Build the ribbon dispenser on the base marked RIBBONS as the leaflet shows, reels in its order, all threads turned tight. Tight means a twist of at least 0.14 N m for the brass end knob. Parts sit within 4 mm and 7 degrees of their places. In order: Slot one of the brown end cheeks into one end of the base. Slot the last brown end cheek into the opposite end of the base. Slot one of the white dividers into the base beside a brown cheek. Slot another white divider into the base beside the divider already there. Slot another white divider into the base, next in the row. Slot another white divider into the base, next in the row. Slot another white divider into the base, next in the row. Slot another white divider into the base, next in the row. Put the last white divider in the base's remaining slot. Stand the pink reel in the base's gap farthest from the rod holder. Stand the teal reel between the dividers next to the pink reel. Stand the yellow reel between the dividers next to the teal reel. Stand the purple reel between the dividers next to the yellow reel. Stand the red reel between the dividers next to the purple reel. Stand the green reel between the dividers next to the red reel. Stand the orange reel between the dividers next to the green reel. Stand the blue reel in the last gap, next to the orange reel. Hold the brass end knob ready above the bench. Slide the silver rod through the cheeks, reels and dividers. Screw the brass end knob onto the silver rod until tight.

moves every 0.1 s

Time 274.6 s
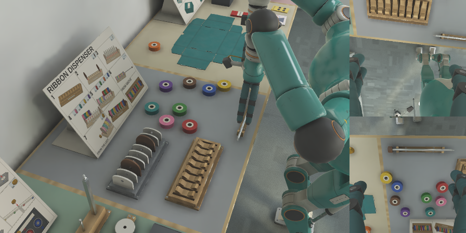C544 R565683517499600501469500405126t500425646i512574647m488574647e589637588 L551670439500600501531499595126t500575645i512426647m488426647e572639372

hold
hold
L499500502501500500500
L497501504502499499500
L495501506503498499500
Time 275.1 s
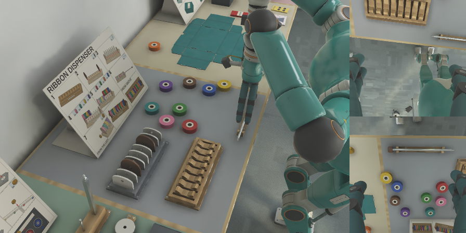C544 R565683517499600501469500405126t500425646i512574647m488574647e589637588 L550670441501600503530497595126t500575645i512426647m488426647e572639373

L492501509504498499500
L490501512506498498500
L488502514508497498500
L485503516508496498500
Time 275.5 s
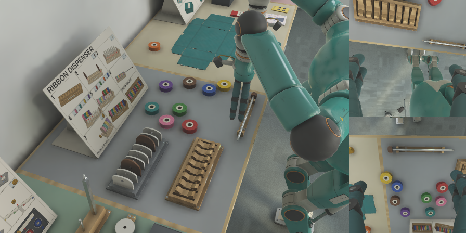C544 R565683517499600501469500405126t500425646i512574647m488574647e589637588 L547670445503599511526489596126t500575645i512426647m488426647e570639374

L482503518509495498500
L478503520511494498500
L475503521512492499500
L471503521512491499500
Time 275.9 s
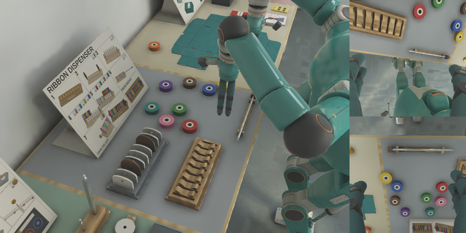C544 R565683517499600501469500405126t500425646i512574647m488574647e589637588 L537672454504596526517473595126t500575645i512426647m488426647e567639376

L466504521513491499500e494499505
L461505521514490500500
L457506520514488501500
L451508517514486502500
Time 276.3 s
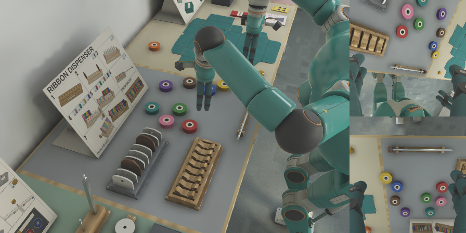C544 R565683517499600501469500405126t500425646i512574647m488574647e589637588 L518674465498588547500453588126t500575645i512426647m488426647e563639379

L446508514514485503500
L441510510514484504500e491503508
L436512505513483505500e491503508
L432514498512481507500e490505508
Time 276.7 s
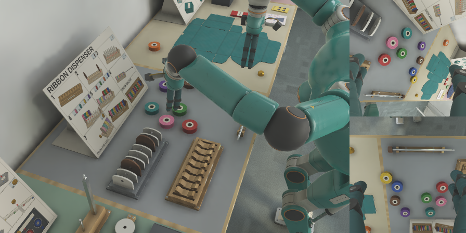C544 R565683517499600501469500405126t500425646i512574647m488574647e589637588 L491678469481577561483436575126t500575645i512426647m488426647e558641383

L429516490511480509500
L427518482510479511500
L429519477509479512500e489512507
L453513496512486510500e491508507
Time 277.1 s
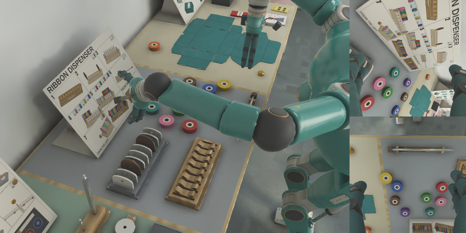C544 R565683517499600501469500405126t500425646i512574647m488574647e589637588 L460685462452563562474423558126t500575645i512426647m488426647e553646387

L485503525518494507500e495503505
L503497540521497504500e496502504
L505497536521495502500e495504504
L502502527519492500500e496503504
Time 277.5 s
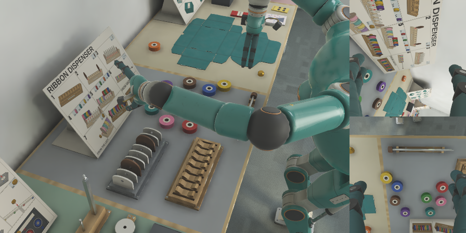C544 R565683517499600501469500405126t500425646i512574647m488574647e589637588 L460684477445540573475408531126t500575645i512426647m488426647e551647389

L499509518517488498500e495502506
L497514510514485496500
L498518504510482495500e496504504
L505518503507482495500e497501504
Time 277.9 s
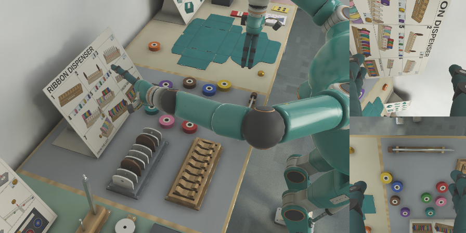C544 R565683517499600501469500405126t500425646i512574647m488574647e589637588 L459690480431531565465407507126t500575645i512426647m488426647e549648391

L513521501503482494500e498498504
L512516497500480494500e497499505
L492497492502476498500e494497511
L473472488507472505500e491498516
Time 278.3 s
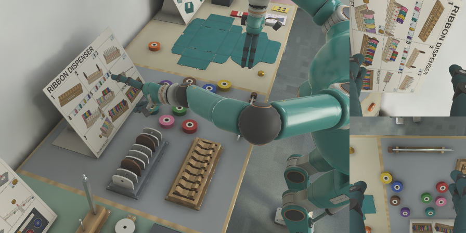C544 R565683517499600501469500405126t500425646i512574647m488574647e589637588 L458692477415532541461408490126t500575645i512426647m488426647e547648394

L468457486510471509500
L474457483512471509500
L482457482513471510500
L489460480513472510500
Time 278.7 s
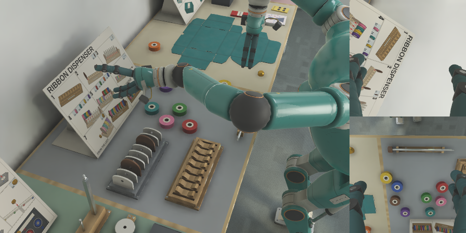C544 R565683517499600501469500405126t500425646i512574647m488574647e589637588 L449674469401515506484409462126t500575645i512426647m488426647e543647402

L496463479514472509500
L503466479515472509500e492501520
L509470480514473509500
L514475480514474508500
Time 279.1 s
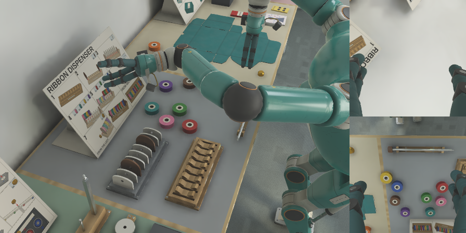C544 R565683517499600501469500405126t500425646i512574647m488574647e589637588 L451660459405506469514419443126t500575645i512426647m488426647e540646410

L511488475516474503500
L499514463520475494500e496503511
L491535456524476488500e498503505
L493540458526477488500e498504503
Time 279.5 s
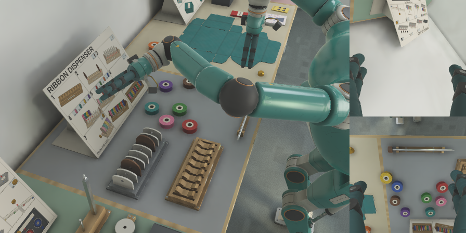C544 R565683517499600501469500405126t500425646i512574647m488574647e589637588 L451666445421525444529435430126t500575645i512426647m488426647e538647415

L498537463526477489500e498504503
L503535469526477490500e499503502
L506531475526477491500e500501502
L508529480525478492500e499502502
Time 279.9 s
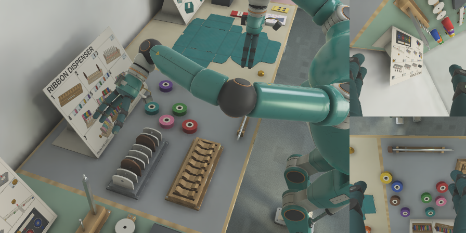C544 R565683517499600501469500405126t500425646i512574647m488574647e589637588 L453684430452562438550462422126t500575645i512426647m488426647e538648416

L509526485523479494500e499501502
L510522489522479495500e499502501
L510517493522479495500e499504501
L509516496521480495500e499504502
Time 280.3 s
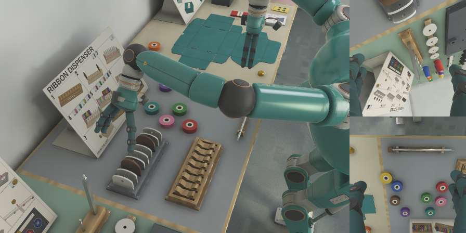C544 R565683517499600501469500405126t500425646i512574647m488574647e589637588 L458693426475584452571482432126t500575645i512426647m488426647e537649417

L508514499519482496500e498503502
L507509501518483497500e499500501
L506508502517484497500e500500501
L505506503515485497500e500501502
